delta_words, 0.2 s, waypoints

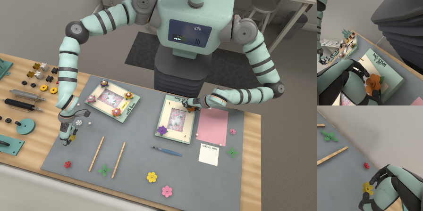R -368 853 273, 0 100 0, -35 0 -94, 13, tips 14 21 91, 14 55 92, 5 37 57. L 203 872 451, 1 100 0, 97 0 -26, 23, tips 14 -14 91, 14 -62 91, 5 -37 57. Base. Camera 911, 3 88 47, 100 -4 0

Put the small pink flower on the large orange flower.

R right 54 up 19 away 7 ccw 1 close 3t500502499i501496499m500500500 L right 12 up 25 near 7 ccw 2 open 5t500504500i499495500m500500502 B500500500
